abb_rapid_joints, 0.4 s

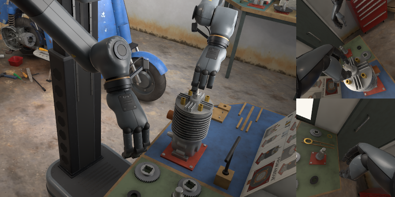R joints 82 83 -122 115 26 -42 110, 556 -338 262, -1 0 -100, 94 -34 -1, 28, tips 17 24 124, 26 69 125, 6 69 125, -15 69 121. L joints 47 43 -60 106 66 -54 -6, 529 -10 277, -2 0 -100, -33 94 1, 11, tips 17 -27 123, 25 -65 125, 6 -44 74, -13 -40 66. Torso joints 856. Base. Camera 910 -750 755, -52 66 -55, 75 66 9
T_ROB_R: MoveAbsJ [81.6,83.1,-121.8,114.7,26.4,-42.0,109.5], vmax, fine, tool0;
T_ROB_R: g_MoveTo 28.2;
T_ROB_R: Set_thumb [16.8,24.4,123.8];
T_ROB_R: Set_index [25.5,69.1,125.1];
T_ROB_R: Set_middle [5.6,69.0,124.7];
T_ROB_R: Set_ring [-14.5,68.7,120.8];
T_ROB_L: MoveAbsJ [46.8,42.6,-59.8,106.0,65.6,-54.3,-5.8], vmax, fine, tool0;
T_ROB_L: g_MoveTo 11.0;
T_ROB_L: Set_thumb [17.1,-26.9,123.3];
T_ROB_L: Set_index [25.1,-65.0,124.6];
T_ROB_L: Set_middle [5.6,-43.9,74.2];
T_ROB_L: Set_ring [-13.1,-40.1,65.9];
Set_torso [855.8];
Set_base [0.0,0.0,0.0];

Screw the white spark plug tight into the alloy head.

T_ROB_R: MoveAbsJ [81.6,83.1,-121.8,114.5,26.4,-41.8,109.5], vmax, fine, tool0;
T_ROB_R: g_MoveTo 28.0;
T_ROB_R: Set_thumb [16.7,24.5,123.8];
T_ROB_R: Set_index [25.2,68.9,124.3];
T_ROB_R: Set_middle [5.6,68.9,124.7];
T_ROB_R: Set_ring [-14.7,68.9,120.8];
T_ROB_L: MoveAbsJ [36.0,33.5,-59.8,111.7,18.4,-73.9,55.6], vmax, fine, tool0;
T_ROB_L: g_MoveTo 11.5;
T_ROB_L: Set_thumb [17.2,-27.3,123.3];
T_ROB_L: Set_index [25.1,-65.6,124.6];
T_ROB_L: Set_middle [5.6,-44.0,74.3];
T_ROB_L: Set_ring [-13.2,-40.1,65.9];
Set_base [0.1,0.0,0.0];
